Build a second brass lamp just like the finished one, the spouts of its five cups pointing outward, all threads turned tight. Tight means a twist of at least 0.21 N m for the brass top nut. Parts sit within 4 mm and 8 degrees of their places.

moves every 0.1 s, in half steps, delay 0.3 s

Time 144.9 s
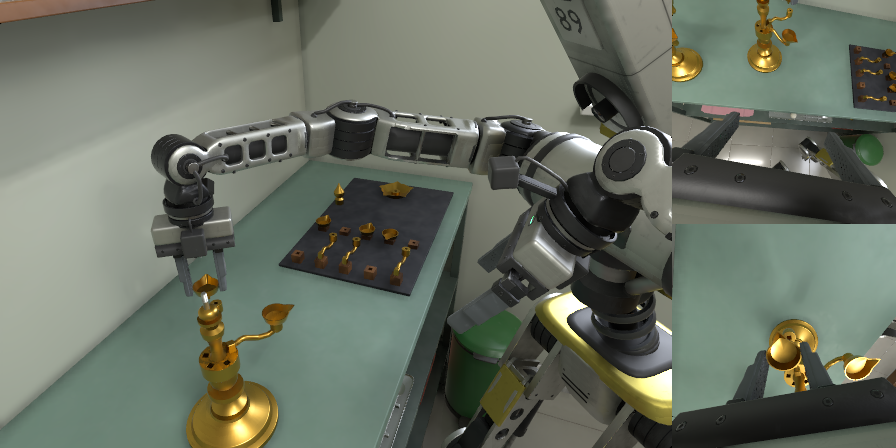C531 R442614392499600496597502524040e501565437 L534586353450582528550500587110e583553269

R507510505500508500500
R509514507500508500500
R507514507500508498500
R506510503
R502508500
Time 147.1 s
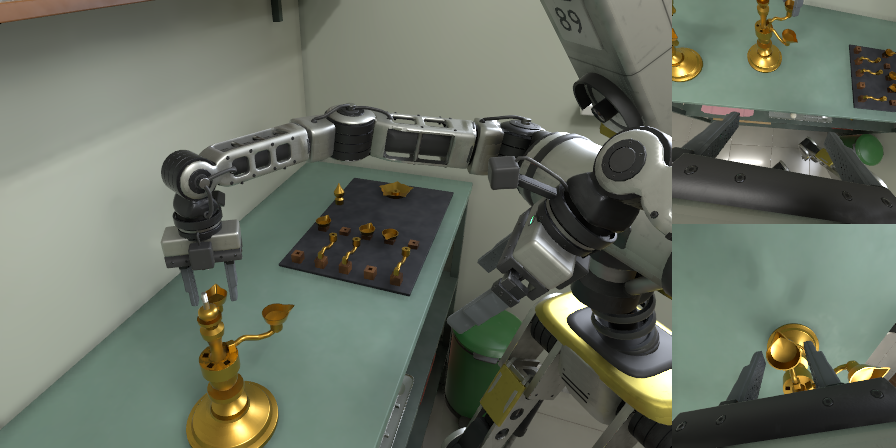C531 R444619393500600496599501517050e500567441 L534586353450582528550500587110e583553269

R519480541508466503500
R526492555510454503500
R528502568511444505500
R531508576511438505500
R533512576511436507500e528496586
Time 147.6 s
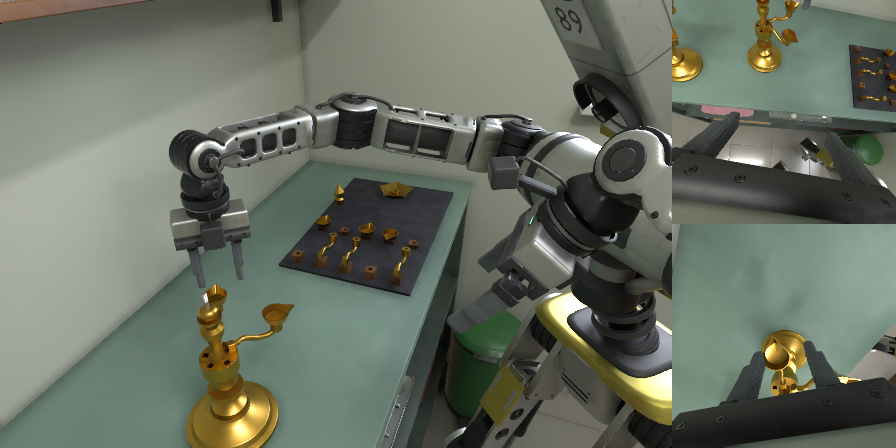C531 R448614402498600500591501540050e502564450 L534586353450582528550500587110e583553269

R531512576509436509500
R532512574509436509500
R532512574509436511500
R532512572507436513500
R532516570505436513500
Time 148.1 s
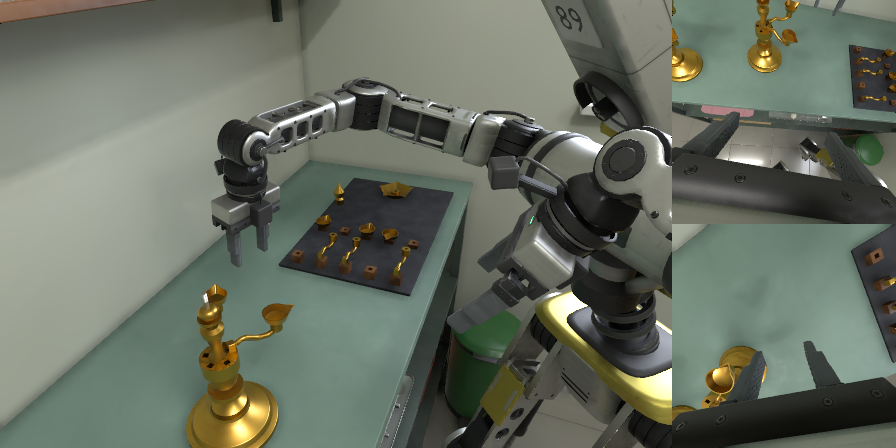C531 R456616420489599506558501582050e508564469 L534586353450582528550500587110e582552269

R532520570503436512500
R532526570501436512500
R532530568499436512500
R532532568499436512500
R534534568496436514500
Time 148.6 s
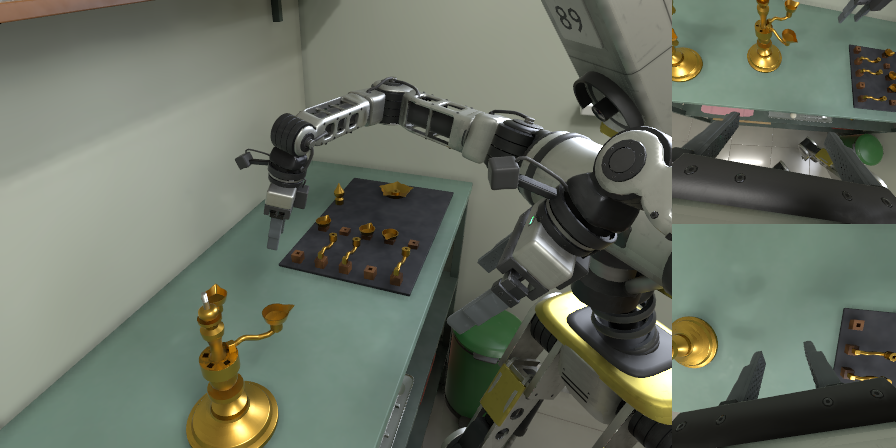C531 R464621440474597499501501600050e524570492 L534586353450582528550500587110e583552269

R534534566494436513500
R536534567493434511500e589528529
R536534567493434509500e576526521
R537534565491436509500e563520513
R533540558491442509500e545514507
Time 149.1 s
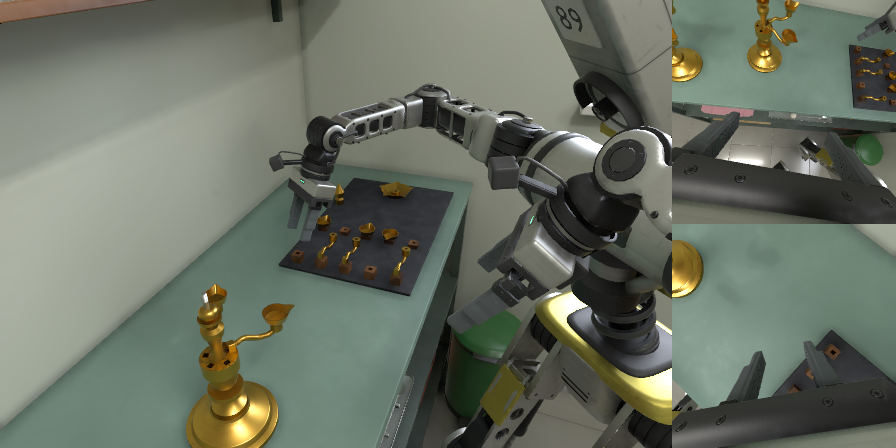C531 R474629458469593479444501583050e549578508 L534586353450582528550500587110e583552269

R528544550493452507500e526512503
R520546535496466504500
R512544520498480502500
R505534509500490502500
R502522502
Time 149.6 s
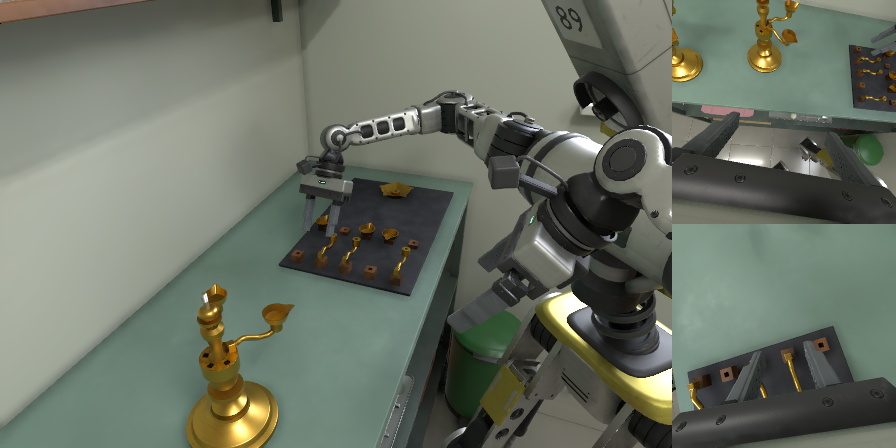C531 R483640473479588458411500545050e564583511 L534586353450582528550500587110e583552269

R500512500500500500500
hold
hold
hold
R502504500500500500474
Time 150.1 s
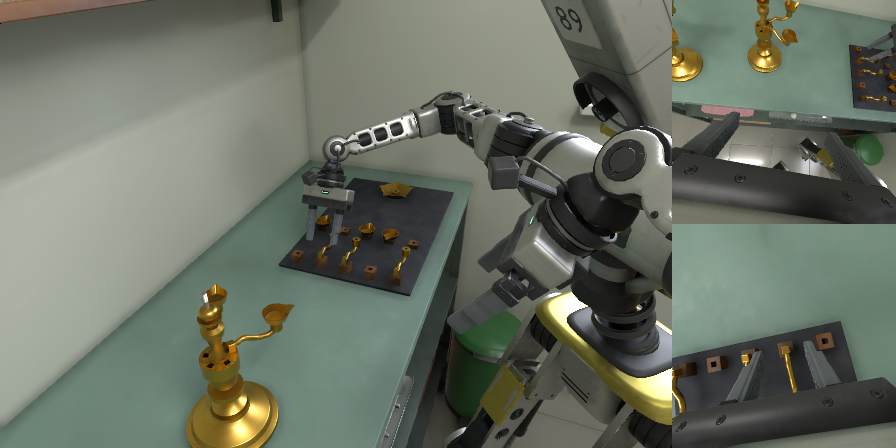C531 R484647475481588456408500539050e563583511 L534586353450582528550500587110e583552269

R502510502
R502520502
R502528502500498498500
R502532502
R500528502
R500520500
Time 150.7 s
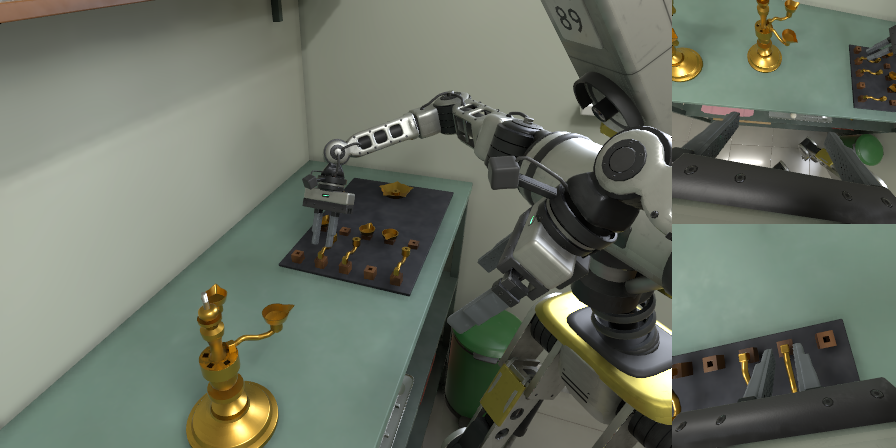C531 R484650475481588456408500539024e563583511 L534586353450582528550500587110e583552269

R500512500
hold
hold
hold
R500500500500500500475
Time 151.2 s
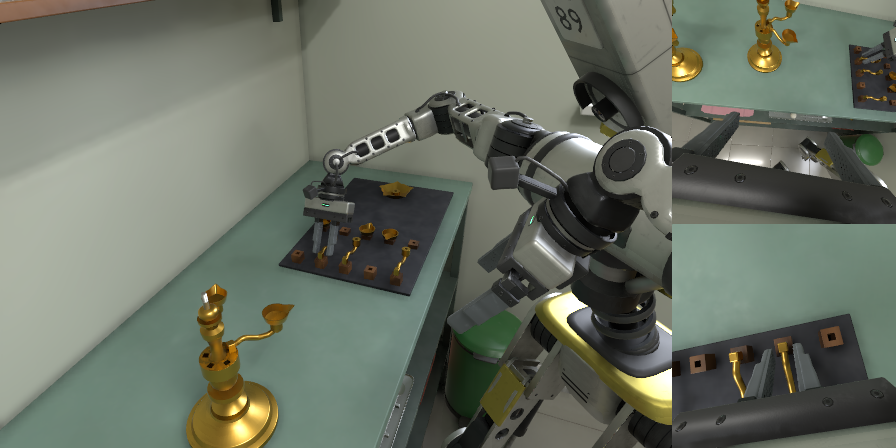C531 R484656476482588456407501538024e561583511 L534586353450582528550500587110e583552269

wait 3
R500498500
R500494500
R500482500
R502470502
R500458496500502500500
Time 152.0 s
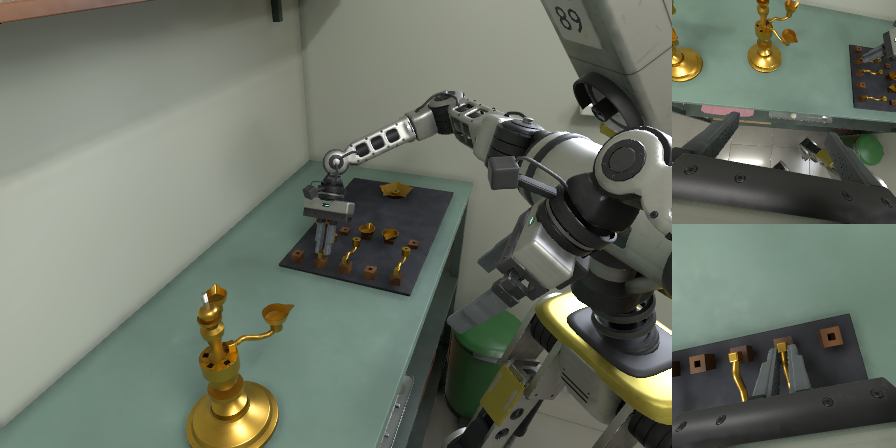C531 R484655476482588456407501538011e561583511 L534586353450582528550500587110e583552269

R497444488500506500500e516506502
R493438471500514500500e512506501
R488436448500522500500e502500500
R485440424502532498500e486494498
R481446403502542498500e470490496
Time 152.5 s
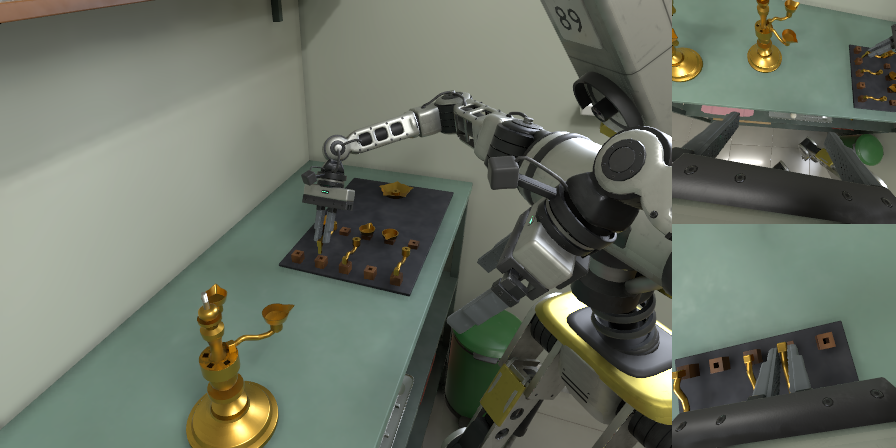C531 R483643473480588457410500543011e564583511 L534586353450582528550500587110e582552269

R478452393500548498500
R479452391500552498500
R479452391500552498500
R481452391500552498500
R481452391498552498500
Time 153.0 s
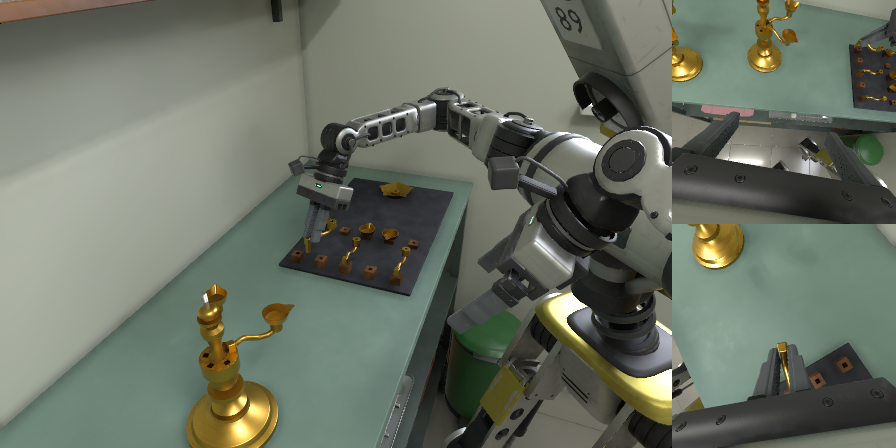C531 R478628448466589469433500574011e554580509 L534586353450582528550500587110e583552269

R480452393498550498500e384454424
R480454393500550498500e386444406
R480452393500552498500
R483454391500552498500
R485456391500550498500
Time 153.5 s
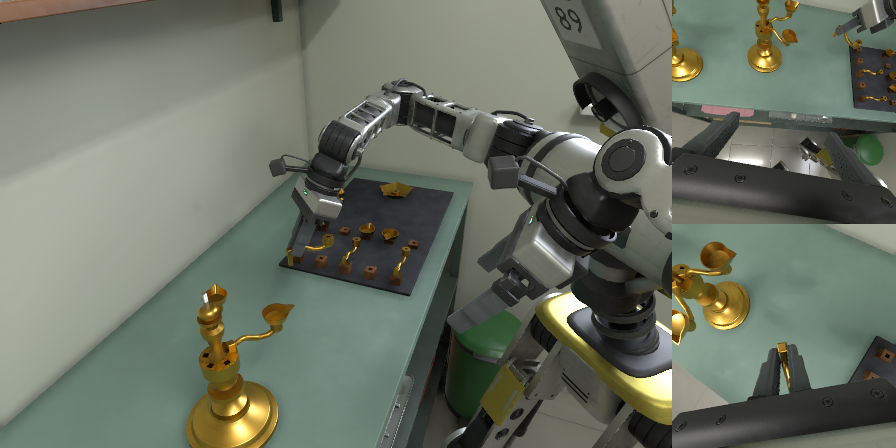C531 R473617421458589485469501595011e530572497 L534586353450582528549500587110e582552269

R485464389498550500500
R485480389498552500500
R485498387498552498500e470482347
R485516387498550498500e484494345
R484528393498548500500
